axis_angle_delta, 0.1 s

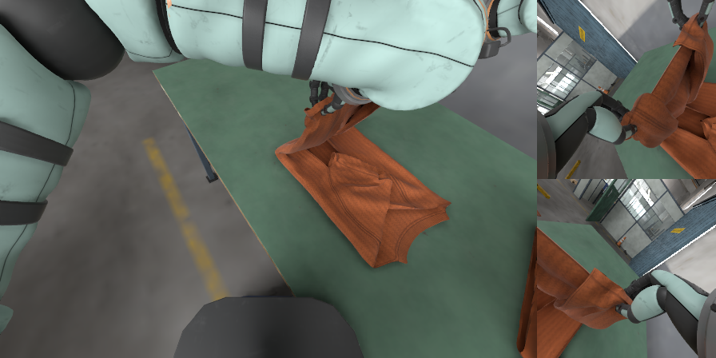R 614 -285 228, 19 11 -98, 84 50 22, 2, tips 13 34 103, 18 49 105, 3 48 105. L 485 -100 227, 17 5 -98, -94 -28 -18, 2, tips 14 -35 102, 18 -50 105, 4 -50 105. Base. Head 0 45. Camera 185 -4 469, 53 0 -85, 0 -100 0

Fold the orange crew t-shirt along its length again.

right position: 0.1 0.0 -0.1; rotation: -0.94 0.30 -0.19 0.1; gripper: 0.0; thumb: 0.2 1.4 -0.6; index: -0.1 -1.2 -0.5; middle: 0.0 -0.6 -0.3
left position: 0.1 0.0 0.0; rotation: -0.99 -0.01 0.16 0.1; gripper: 0.0; thumb: 0.1 -1.3 -0.6; index: -0.1 1.1 -0.4; middle: 0.0 0.5 -0.2
base: -3.1 -2.1 0.1
head: 0.0 -0.1
